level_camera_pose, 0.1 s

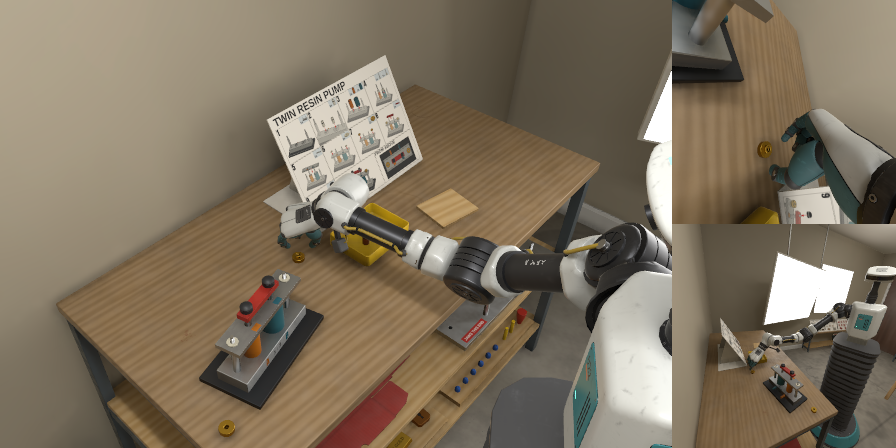R -84 1014 1074, -1 93 37, -100 0 -4, 26, tips 15 19 124, 15 75 125, 6 43 75, -10 40 67, -21 40 59. Base. Camera 1061, 0 66 75, 100 0 0
R479754518499593537400500496026t500500500i500500500m500500500r500500500l500500500 B500500500

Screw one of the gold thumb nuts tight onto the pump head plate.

R479755518498580560400500496025
